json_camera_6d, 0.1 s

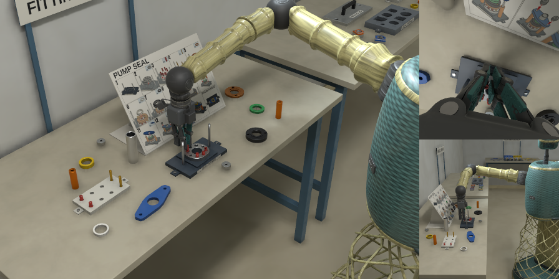R -89 5 1785, 1 81 58, 64 -45 62, 9. Base. Camera 1112, 0 -81 -58
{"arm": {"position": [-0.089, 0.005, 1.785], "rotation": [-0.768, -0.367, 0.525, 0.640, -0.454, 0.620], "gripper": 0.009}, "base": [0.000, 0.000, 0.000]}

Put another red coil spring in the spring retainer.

{"arm": {"position": [-0.089, 0.009, 1.789], "rotation": [-0.768, -0.367, 0.525, 0.641, -0.453, 0.620], "gripper": 0.007}, "base": [0.000, 0.000, 0.000]}
